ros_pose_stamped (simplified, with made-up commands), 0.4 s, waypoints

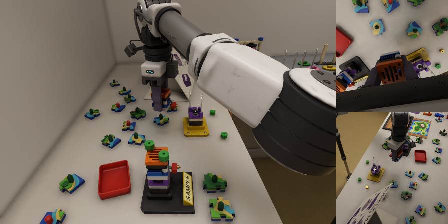R 734 -268 126, 1 -1 -100, -38 -93 0, 41. Base. Camera 740 219 386, -4 -86 -51, -100 8 -5
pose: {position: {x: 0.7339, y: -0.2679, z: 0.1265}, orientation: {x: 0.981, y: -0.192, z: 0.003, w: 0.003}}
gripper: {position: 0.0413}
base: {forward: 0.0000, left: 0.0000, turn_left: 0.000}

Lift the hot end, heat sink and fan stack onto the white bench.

pose: {position: {x: 0.7472, y: -0.2620, z: 0.0593}, orientation: {x: 0.981, y: -0.194, z: 0.006, w: 0.003}}
gripper: {position: 0.0319}
base: {forward: -0.0002, left: 0.0000, turn_left: 0.000}
